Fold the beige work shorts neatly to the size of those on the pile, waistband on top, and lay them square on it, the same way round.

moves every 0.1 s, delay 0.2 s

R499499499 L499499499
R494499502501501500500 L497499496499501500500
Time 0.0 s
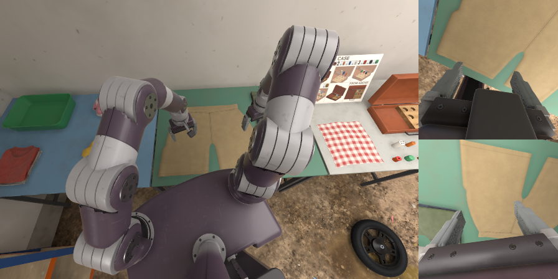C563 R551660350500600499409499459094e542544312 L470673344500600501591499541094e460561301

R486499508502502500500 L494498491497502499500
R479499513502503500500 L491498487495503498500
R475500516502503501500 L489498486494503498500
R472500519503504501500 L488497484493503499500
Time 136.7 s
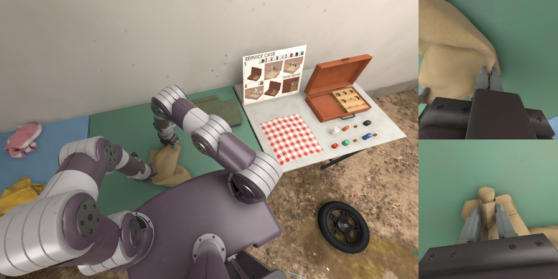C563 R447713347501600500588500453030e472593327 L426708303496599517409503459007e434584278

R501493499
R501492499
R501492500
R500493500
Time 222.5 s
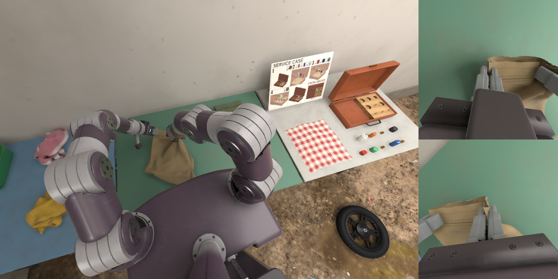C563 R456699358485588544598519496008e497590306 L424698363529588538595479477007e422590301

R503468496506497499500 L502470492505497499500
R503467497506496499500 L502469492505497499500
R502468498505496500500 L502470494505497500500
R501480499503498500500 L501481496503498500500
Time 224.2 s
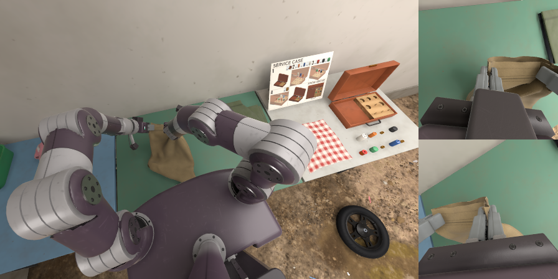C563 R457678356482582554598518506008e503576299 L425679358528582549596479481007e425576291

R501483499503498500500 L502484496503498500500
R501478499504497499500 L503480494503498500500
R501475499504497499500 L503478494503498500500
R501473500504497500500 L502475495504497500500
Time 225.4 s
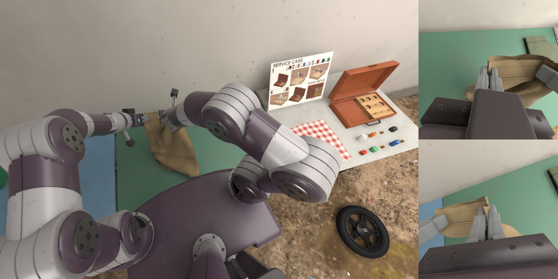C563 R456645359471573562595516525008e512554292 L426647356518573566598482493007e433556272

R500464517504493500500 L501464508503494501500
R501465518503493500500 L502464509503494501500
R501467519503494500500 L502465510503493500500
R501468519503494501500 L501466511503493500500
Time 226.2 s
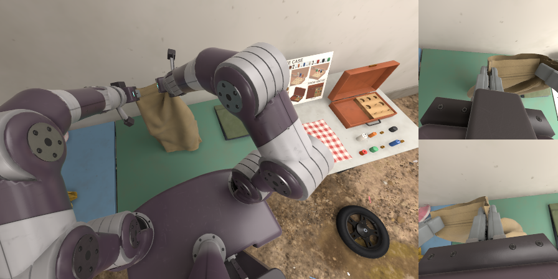C563 R455618375458567562589515544008e517538296 L427619365503567574598483511007e440540266

R503474519502495501500e501487510 L504474515502494501500e502492504
R503478516502496500500 L503479512501496501500
R502482511502497500500e502496505 L503482508501497500500
R502485510502497501500e502501504 L502486507501496500500e501494505
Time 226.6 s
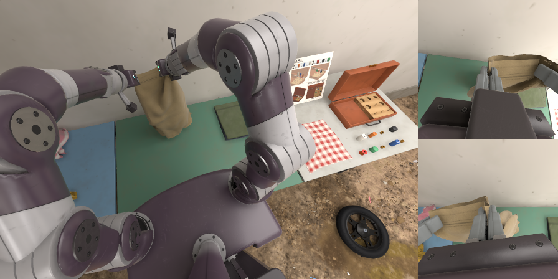C563 R456607384453565559584514552008e517532300 L428607372495565576597484519007e441535268

R502486510 L502488507501497501500
R502488509501498500500 L502489507501497501500
R502489509501498500500 L501489508501497501500
R502488510501498500500 L501488508501497501500
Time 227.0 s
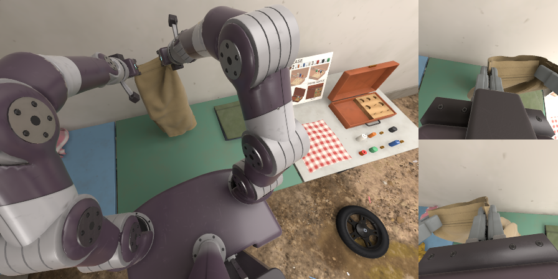C563 R456603388450564559582514555008e517532302 L429602375492564577596484523007e442533270

R502487511502497500500 L502487508501496501500
R502488509 L502488507501496501500
R502492504501499500500 L500493503
hold
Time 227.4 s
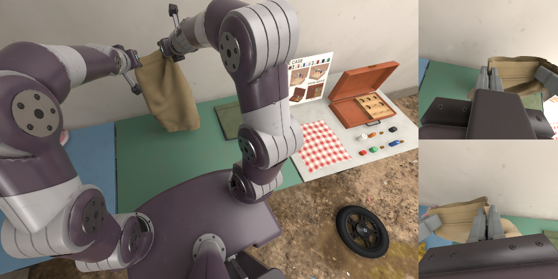C563 R457598394448563557580513558008e518532304 L430597380488562577595485528007e443533271

L499499498
hold
hold
hold
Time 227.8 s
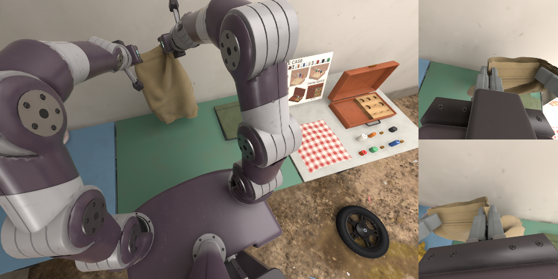C563 R457597394447563557580513559008e518532304 L430596381487562577595485528007e444533272

L500499498500500500500
hold
hold
hold
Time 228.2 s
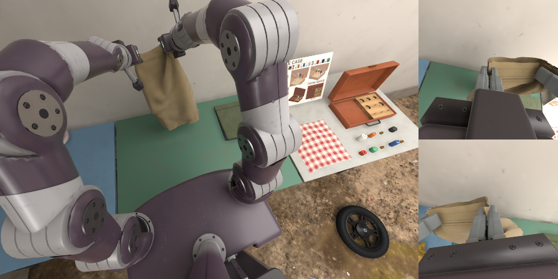C563 R457597394447563557580513559008e518532304 L430596381487562577595485528007e443533272

hold
hold
hold
hold
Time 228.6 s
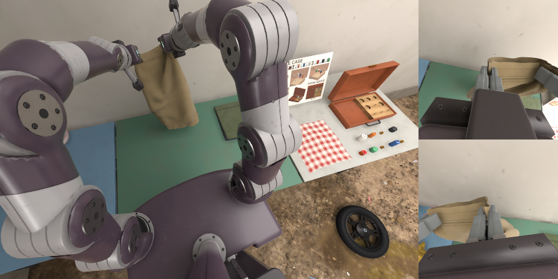C563 R457597394447563557580513559008e518532304 L430596381487562577595485528007e443533272

hold
hold
hold
hold
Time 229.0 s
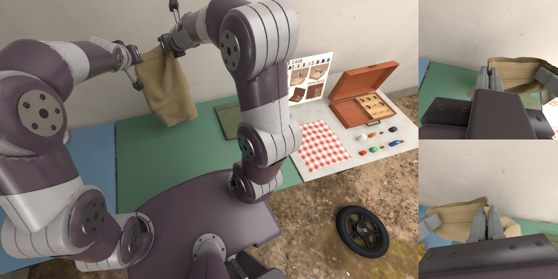C563 R457597394447563557580513559008e518532304 L430596381487562577595485528007e443533272

hold
hold
hold
hold
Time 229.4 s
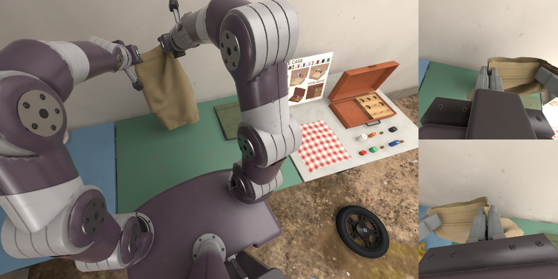C563 R457597394447563557580513559008e518532304 L430596381487562577595485528007e443533272

hold
hold
hold
hold
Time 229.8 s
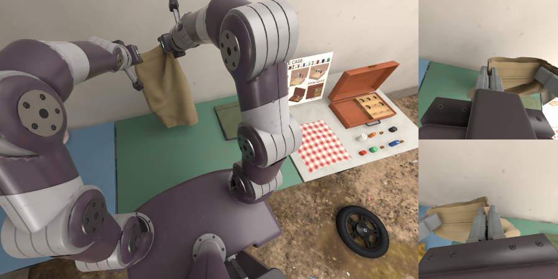C563 R457597394447563557580513559008e518532304 L430596381487562577595485528007e443533272

hold
hold
hold
hold
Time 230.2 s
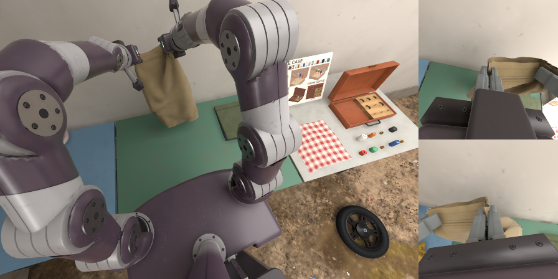C563 R457597394447563557580513559008e518532304 L430596381487562577595485528007e443533272

hold
hold
hold
hold
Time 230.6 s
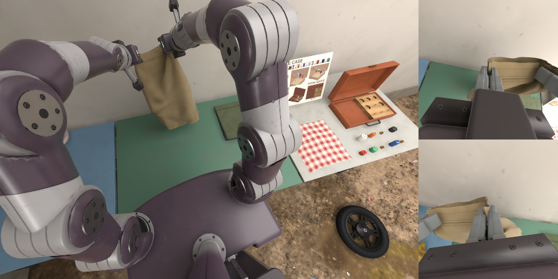C563 R457597394447563557580513559008e518532304 L430596381487562577595485528007e443533272

hold
hold
hold
hold
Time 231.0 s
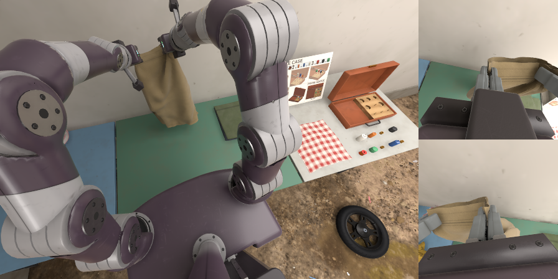C563 R457597394447563557580513559008e518532304 L430596381487562577595485528007e443533272

hold
hold
hold
hold
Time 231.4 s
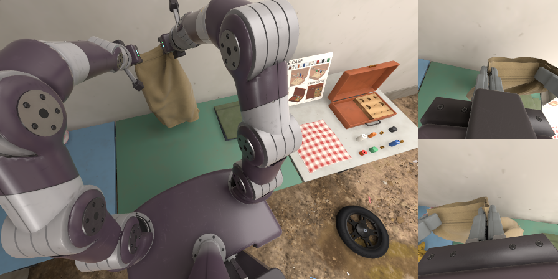C563 R457597394447563557580513559008e518532304 L430596381487562577595485528007e443533272

hold
hold
hold
hold
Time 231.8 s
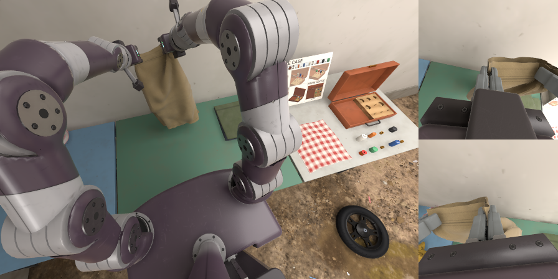C563 R457597394447563557580513559008e518532304 L430596381487562577595485528007e443533272

hold
hold
hold
hold
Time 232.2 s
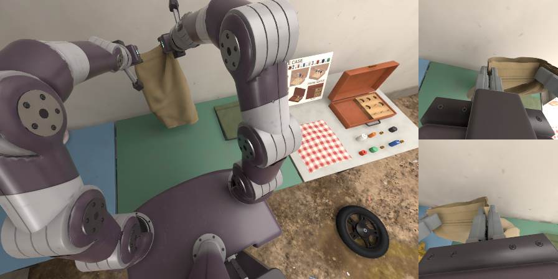C563 R457597394447563557580513559008e518532304 L430596381487562577595485528007e443533272

hold
hold
hold
hold
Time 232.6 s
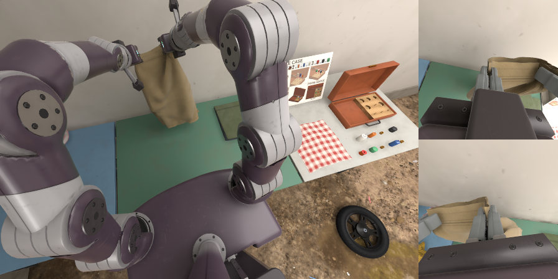C563 R457597394447563557580513559008e518532304 L430596381487562577595485528007e443533272

hold
hold
hold
hold
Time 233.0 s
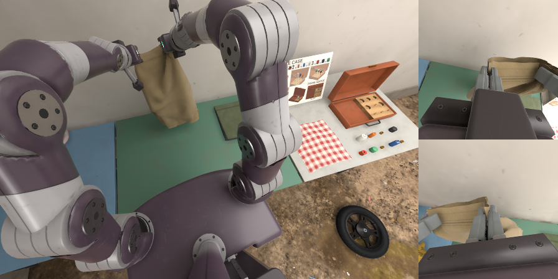C563 R457597394447563557580513559008e518532304 L430596381487562577595485528007e443533272

hold
hold
hold
hold
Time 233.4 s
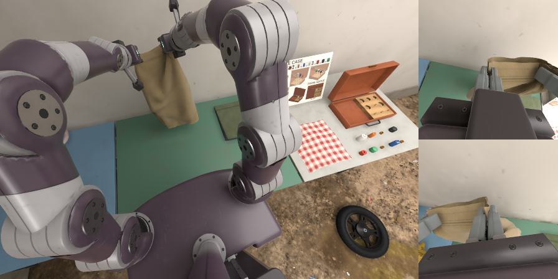C563 R457597394447563557580513559008e518532304 L430596381487562577595485528007e443533272

hold
hold
hold
hold
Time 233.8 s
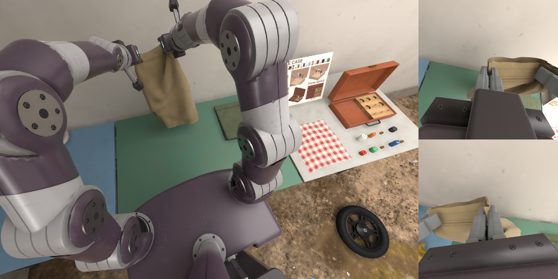C563 R457597394447563557580513559008e518532304 L430596381487562577595485528007e443533272

R500494498e500495501 L499494498e500495501
R500486498e500487501 L499486498e500487501
R500480498e500481501 L500480498e500481501
R501480498e500481501 L500480497e500481501
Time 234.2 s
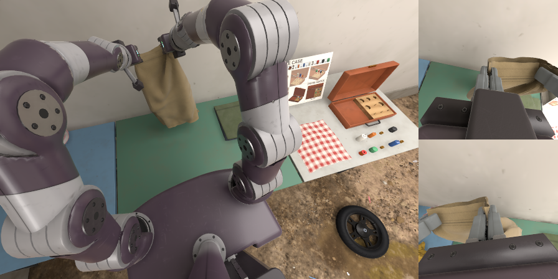C563 R457597394447563557580513559008e518531304 L430596381487562577595485528007e443532272

R501484498e500486501 L500485497e500486501
hold
hold
L499499499
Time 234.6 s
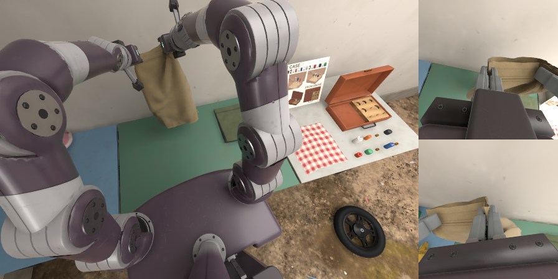C563 R457597394447563557580513559008e518532304 L430596381488562577595485528007e443533272

hold
hold
hold
B500495498
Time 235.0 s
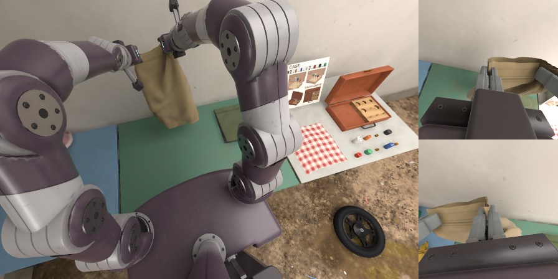C563 R457597394447563557580513559008e518532304 L430596381488562577595484528007e443533272

B501485494
B502473489
B503462484
B503452480
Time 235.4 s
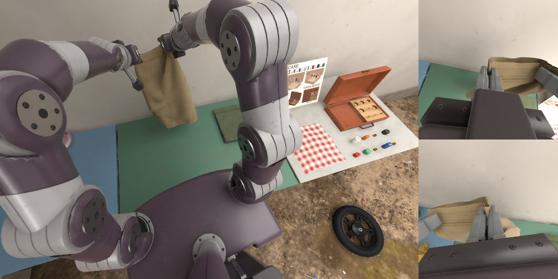C562 R458597394448563558580513559008e522532306 L431596381488562577595484528007e448533274

B503445477
B503440475
B503439475
B503440476
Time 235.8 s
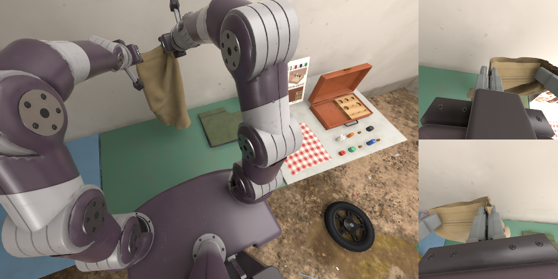C563 R458597394447563557580513559008e522532305 L431596381488562577595485528007e447533274

B503444476
B502450479
L497499497 B502457482
B502467486
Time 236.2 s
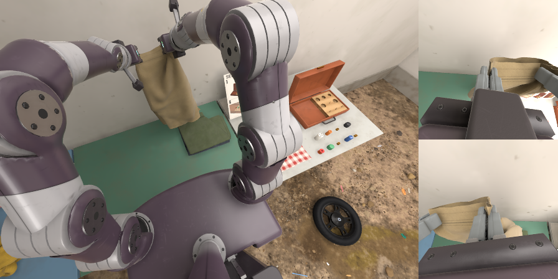C563 R457597394447563557580514559008e517532303 L430596380487562577595485528007e442533271

B501479491
B501491496
hold
hold
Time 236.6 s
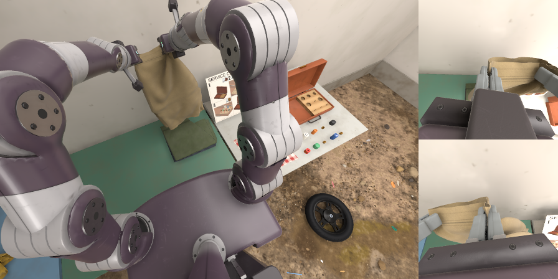C563 R456597393447563557580514559008e515532303 L429596380487562577595485528006e441533270

R500499499500500500500
hold
hold
hold
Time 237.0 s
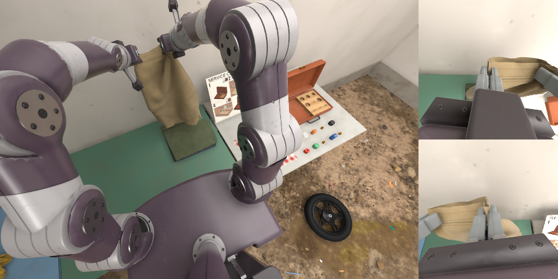C563 R457597394447563557580513559008e519532305 L431596381488562577595484528007e445533272

hold
R499498498
hold
R500499498 L500499498
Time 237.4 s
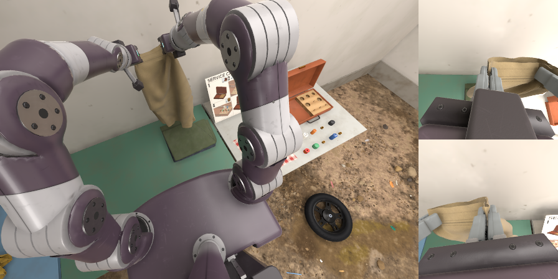C563 R457597394447563557580514559008e518532304 L430596381487562577595485528007e443533272

hold
hold
hold
hold
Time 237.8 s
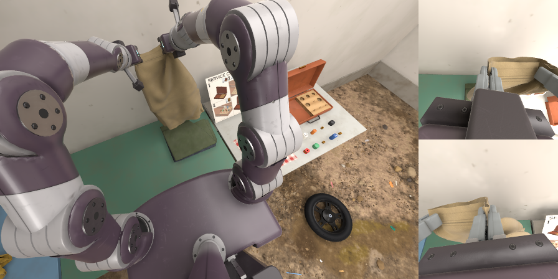C563 R457597394447563557580514559008e518532304 L430596381487562577595485528006e443533272

hold
hold
hold
hold
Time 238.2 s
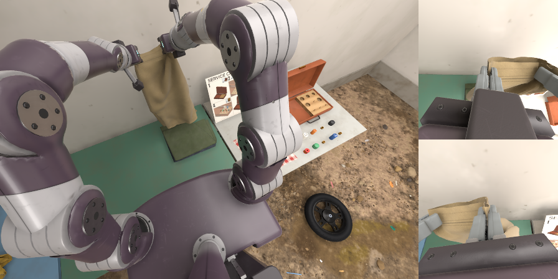C563 R457597394447563557580514559008e518532304 L430596381487562577595485528006e444533272

hold
hold
hold
hold
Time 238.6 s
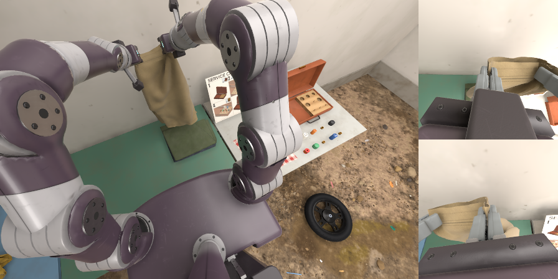C563 R457597394447563557580514559008e518532304 L430596381487562577595485528006e443533272

hold
hold
hold
hold
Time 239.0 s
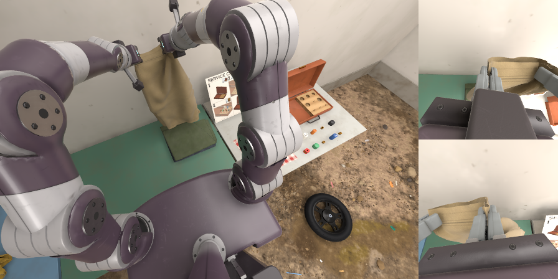C563 R457597394447563557580514559008e518532304 L430596381487562577595485528006e444533272

hold
hold
hold
hold
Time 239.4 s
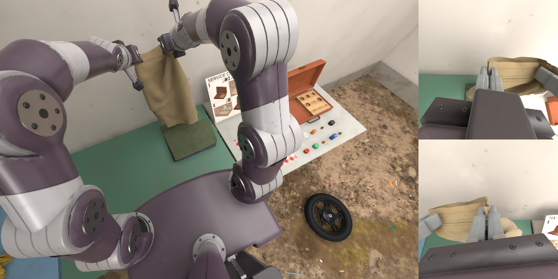C563 R457597394447563557580514559008e518532304 L430596381487562577595485528006e443533272

hold
hold
hold
hold
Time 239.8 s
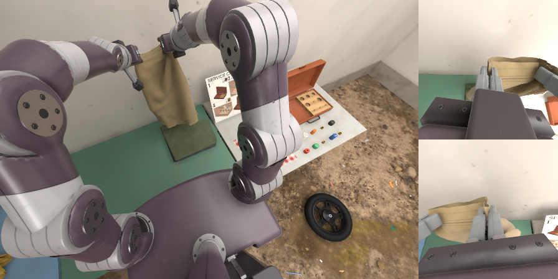C563 R457597394447563557580514559008e518532304 L430596381487562577595485528006e443533272

hold
hold
hold
hold
